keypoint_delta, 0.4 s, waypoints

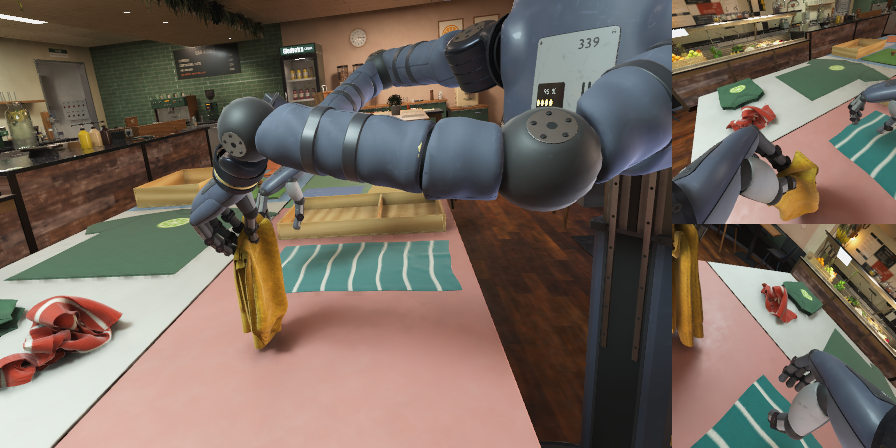R -138 261 912, 0 100 0, -99 0 -16, 40, tips 15 19 124, 21 75 125, 4 74 125, -12 75 121, -28 77 109. L -164 199 662, 16 88 44, 94 0 -35, 5, tips 14 -31 125, 22 -50 126, 6 -51 127, -14 -50 122, -27 -49 109. Base. Camera 1203, -3 28 96, 100 10 0

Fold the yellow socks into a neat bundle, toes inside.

R500500500505500500496500499t500500500i500500500m500501500r500500500l499500501 L540528486493502500502501497t507454476i496525487m499516492r501503499l500500500 B500500500
